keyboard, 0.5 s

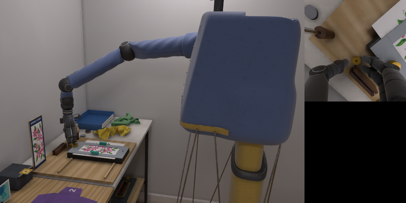R -508 717 1584, 0 100 0, 57 0 -82, 35, tips 0 -30 177, 15 28 178, -15 28 178. Base. Camera 778, 1 27 96, 100 -2 0

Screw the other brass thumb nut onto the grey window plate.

> a1 f16 x2 thumb 0 1 0 index 0 -1 0
